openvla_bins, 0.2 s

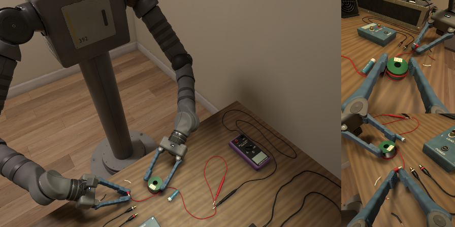R -156 287 781, 80 29 53, 16 74 -65, 4. L -54 244 799, -47 84 -28, -86 -37 34, 52. Camera 798, -1 -66 -75

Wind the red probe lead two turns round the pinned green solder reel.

123 126 131 128 133 134 1 128 128 128 128 128 128 105
